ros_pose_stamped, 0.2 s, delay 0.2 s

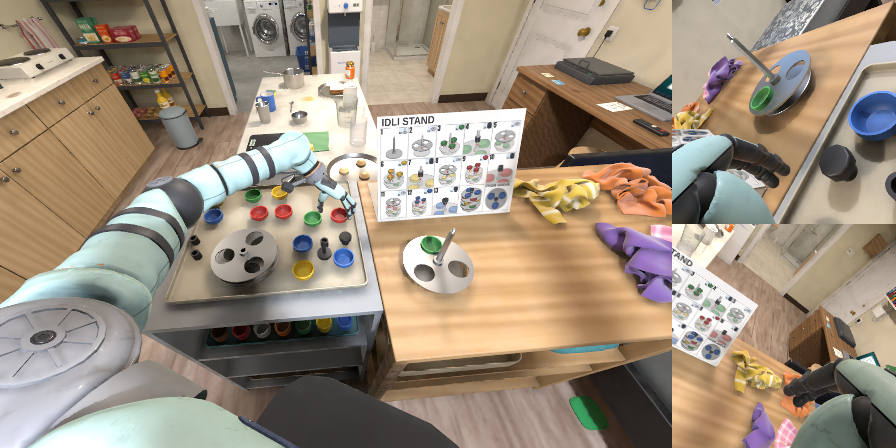R 393 -366 530, 0 0 -100, 100 0 0, 81, tips 13 -10 103, 18 89 104, 3 89 105. L 553 225 77, 0 -1 -100, -12 99 -1, 72, tips 13 3 104, 20 -82 106, 5 -81 105. Base. Head 22 45. Camera 100 30 577, 61 26 -74, 37 -93 -2
right_pose: {position: {x: 0.3929, y: -0.3664, z: 0.5298}, orientation: {x: -0.707, y: -0.707, z: -0.001, w: 0.000}}
right_gripper: {position: 0.0806}
right_thumb: {thumb_x: 0.0126, thumb_y: -0.0103, thumb_z: 0.1033}
right_index: {index_x: 0.0178, index_y: 0.0890, index_z: 0.1043}
right_middle: {middle_x: 0.0034, middle_y: 0.0895, middle_z: 0.1053}
left_pose: {position: {x: 0.5533, y: 0.2248, z: 0.0774}, orientation: {x: -0.062, y: 0.998, z: -0.005, w: 0.001}}
left_gripper: {position: 0.0721}
left_thumb: {thumb_x: 0.0126, thumb_y: 0.0033, thumb_z: 0.1045}
left_index: {index_x: 0.0205, index_y: -0.0816, index_z: 0.1056}
left_middle: {middle_x: 0.0053, middle_y: -0.0813, middle_z: 0.1054}
base: {forward: 0.0000, left: 0.0000, turn_left: 0.000}
head: {pan: 0.378, tilt: 0.782}

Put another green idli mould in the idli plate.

right_pose: {position: {x: 0.3929, y: -0.3663, z: 0.5297}, orientation: {x: -0.707, y: -0.707, z: -0.001, w: 0.000}}
left_pose: {position: {x: 0.5510, y: 0.2970, z: 0.0701}, orientation: {x: -0.006, y: 1.000, z: -0.004, w: -0.001}}
left_gripper: {position: 0.0719}
left_thumb: {thumb_x: 0.0122, thumb_y: 0.0030, thumb_z: 0.1045}
left_index: {index_x: 0.0204, index_y: -0.0815, index_z: 0.1057}
left_middle: {middle_x: 0.0053, middle_y: -0.0815, middle_z: 0.1054}
base: {forward: 0.0001, left: 0.0000, turn_left: 0.000}
